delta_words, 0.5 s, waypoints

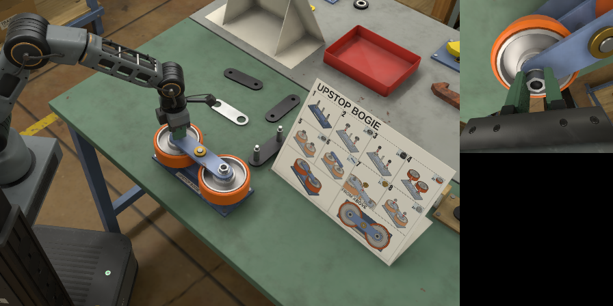R -149 1108 983, 1 100 0, 40 -1 -92, 24. Base. Camera 1229, 0 78 63, 100 0 0

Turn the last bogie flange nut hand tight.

R left 1 cw 1 open 12 B500500500
